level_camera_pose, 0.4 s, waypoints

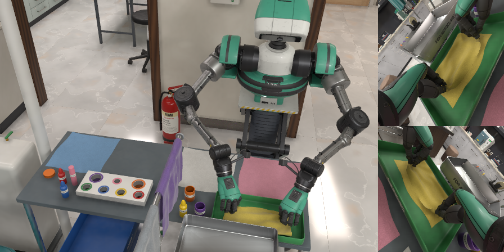R 172 1087 968, 1 100 0, 32 -1 -95, 0, tips 13 49 123, 22 47 125, 6 54 127, -13 47 122, -28 49 110. L 358 1089 917, 0 100 -1, 66 1 75, 0, tips 15 -41 125, 21 -53 126, 4 -50 125, -13 -47 121, -28 -49 110. Base. Camera 1115, 0 59 81, 100 -1 0
R543772492501600500532499405000t500500500i500500500m500500500r500500500l500500500 L589772479500600499566501575000t500500500i500500500m500500500r500500500l500500500 B500500500

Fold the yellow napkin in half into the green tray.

R543772492502600499532498405000t502497499i500506500m498502498r500510500l500510500 L590772479500600499565501576003t501503499i500495499m500492500r500492501l500492500 B500499500
